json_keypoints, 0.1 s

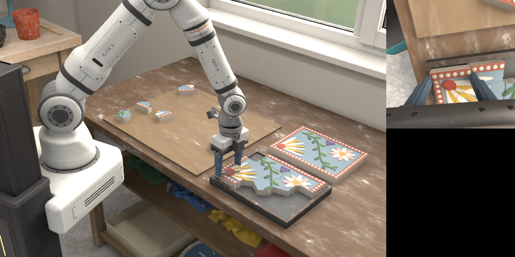R 339 -361 54, 0 0 -100, 94 -34 0, 70. Base. Camera -742 -825 873, 76 41 -51, 48 -88 1
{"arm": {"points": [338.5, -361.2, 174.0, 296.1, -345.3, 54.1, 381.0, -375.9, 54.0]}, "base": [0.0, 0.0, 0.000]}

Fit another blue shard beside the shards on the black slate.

{"arm": {"points": [338.6, -361.1, 171.5, 301.5, -347.2, 51.6, 375.9, -373.9, 51.5]}}
